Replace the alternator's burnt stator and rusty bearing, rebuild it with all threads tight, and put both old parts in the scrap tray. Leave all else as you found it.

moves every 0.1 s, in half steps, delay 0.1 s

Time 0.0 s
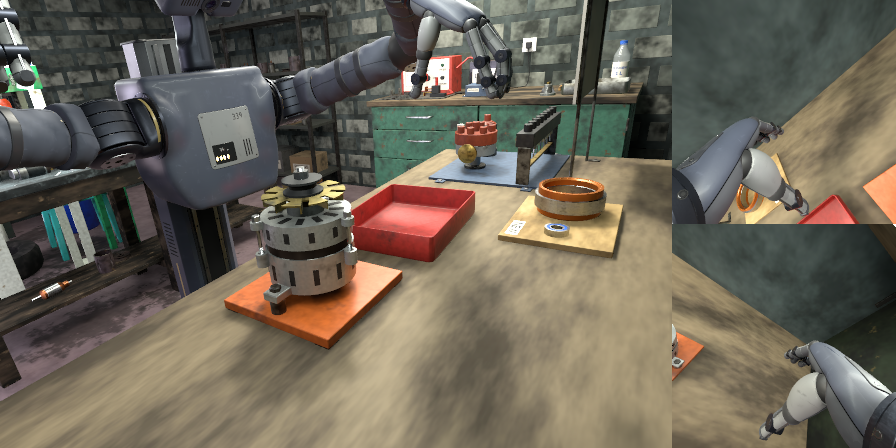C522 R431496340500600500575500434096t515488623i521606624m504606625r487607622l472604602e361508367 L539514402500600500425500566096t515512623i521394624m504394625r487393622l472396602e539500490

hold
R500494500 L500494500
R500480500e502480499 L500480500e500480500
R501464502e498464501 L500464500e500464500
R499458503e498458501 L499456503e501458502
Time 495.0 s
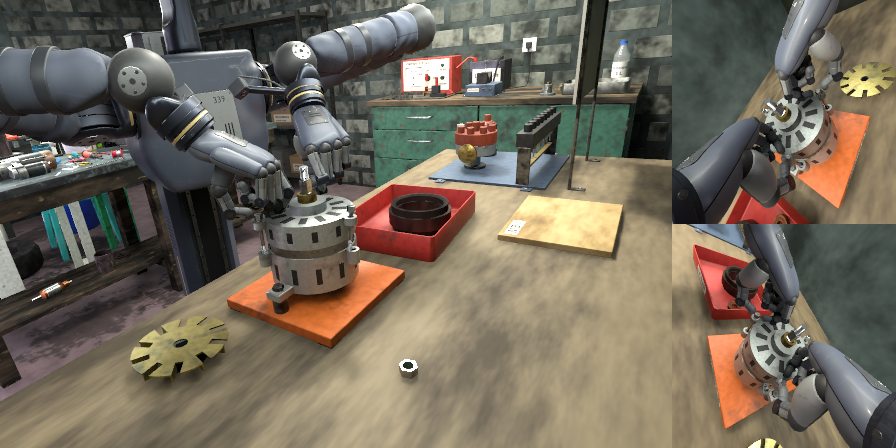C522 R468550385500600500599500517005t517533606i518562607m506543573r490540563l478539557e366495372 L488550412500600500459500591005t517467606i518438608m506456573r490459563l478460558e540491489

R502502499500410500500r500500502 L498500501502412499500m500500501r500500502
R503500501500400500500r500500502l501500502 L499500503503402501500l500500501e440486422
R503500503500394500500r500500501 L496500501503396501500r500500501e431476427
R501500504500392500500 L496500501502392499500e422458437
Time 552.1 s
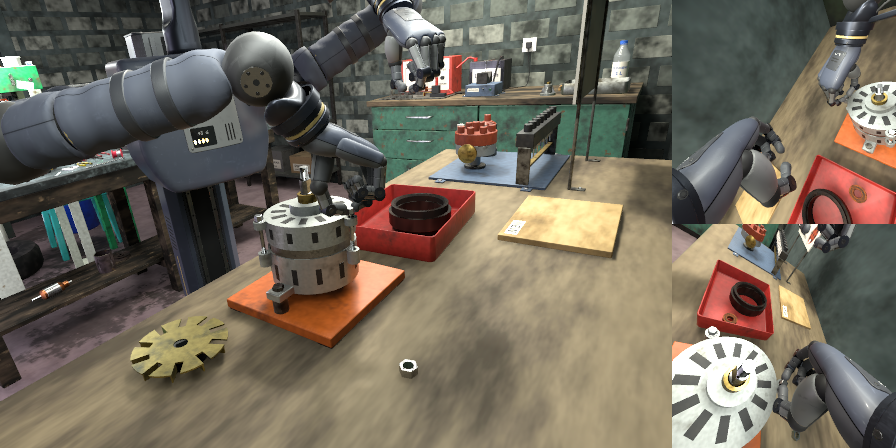C522 R500550383500600500592500540001t518534606i519556608m507544573r490540565l479539559e403514373 L528517428500600499460501592006t518468606i518438608m507456574r490460566l479461560e540476528

R496500499500588500500t500506498m500500497r500500497
R496500499500588500500i501492496m500500497l501501498e494472500
R496500499500590500500t501506497i502491495m500500497r500501498l500501498
R496502501499596498500t501507497i502490494m500500497r500501498
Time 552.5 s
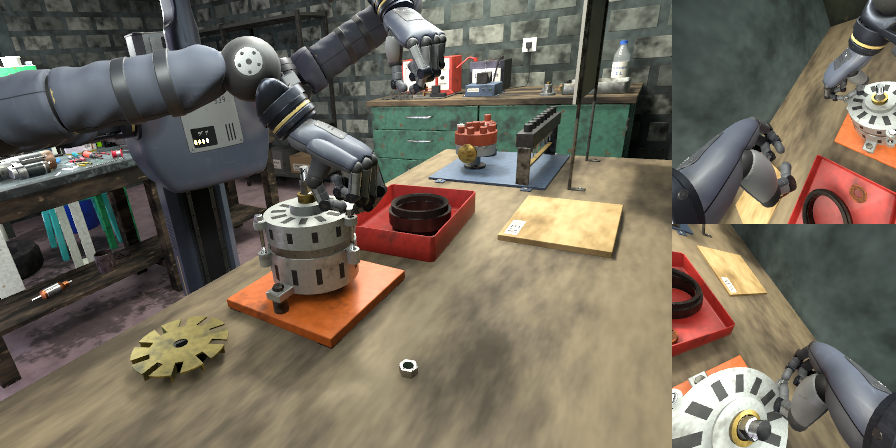C522 R500550382499600501597501475000t517535606i518557609m507544569r490540561l479540556e397507371 L528517428500600499460501592006t518468606i518438608m507456574r490460566l479461560e540476528

R496502501499604498500r500501498l500501498
R497502503498608501500e572472527
R497500503498608501500t501508496i502488493m500501498r499501498l500501498
R497500503498610501500
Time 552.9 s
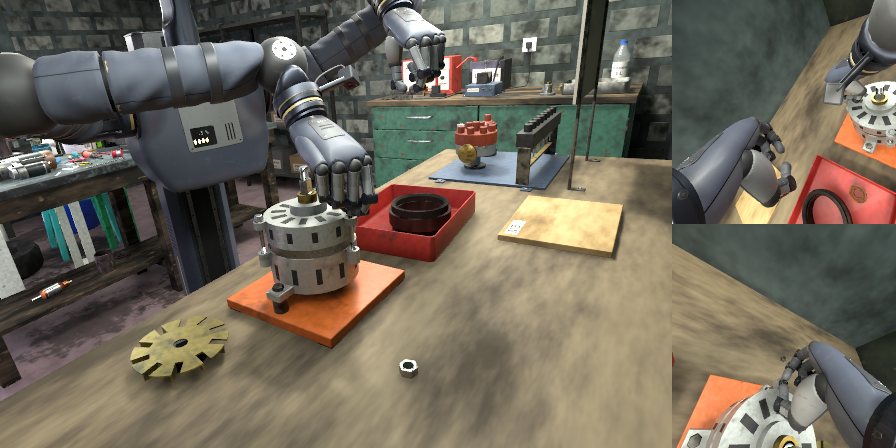C522 R500550382500600501551501414000t517535606i518557609m507544566r490541559l479541554e408502375 L528518427500600500460501592006t518468606i518438608m507456574r490460566l479461560e540476528

R498502505500610500500t501509495i502487492r500501498e590488550
R498502507500608500500e586464561
R500502506499608503500t502510495m500500499r500501498l500500499e581456571
R500500506499590503500
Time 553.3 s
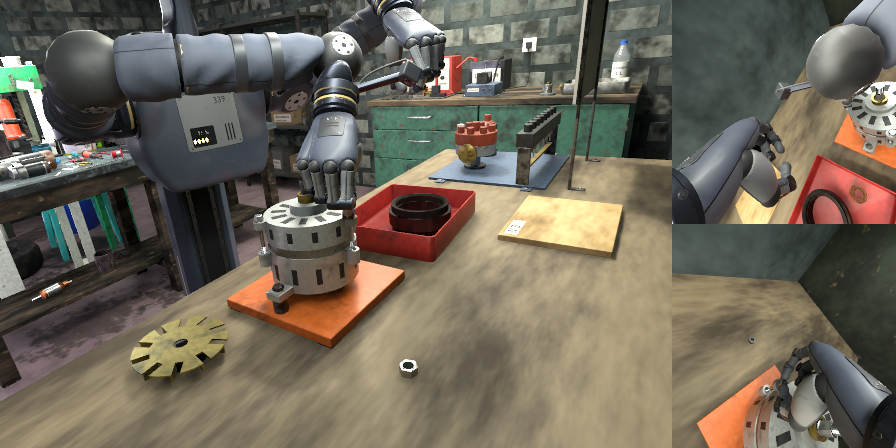C522 R499550383501600501472501404001t517535606i520556609m507545564r490542557l478541552e426498385 L528518427501600500460501592006t518468606i518438608m507456574r490460566l479461560e541476528

R500500506498546501500e534498530
hold
hold
R499500504500500500500
